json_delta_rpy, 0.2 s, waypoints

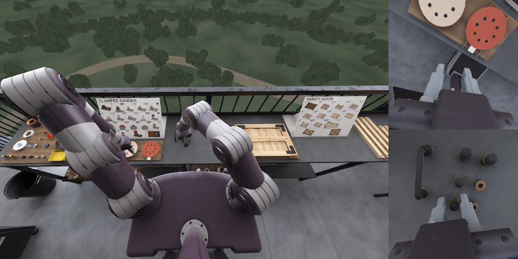R 462 64 39, 17 7 -98, 36 -93 -1, 27. L 298 359 191, -1 0 -100, 34 -94 0, 34. Base. Camera 12 0 870, 53 -2 -85, -3 -100 0

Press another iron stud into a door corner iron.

{"right": {"position": {"x": 0.1, "y": 0.1, "z": 0.1}, "rotation": {"roll": -0.1, "pitch": 0.1, "yaw": 0.0}, "grip": 0.00}, "left": {"position": {"x": 0.0, "y": 0.1, "z": -0.1}, "rotation": {"roll": 0.1, "pitch": 0.0, "yaw": 0.0}}, "base": {"forward": 0.0, "left": -0.1, "turn_left": 0.0}}
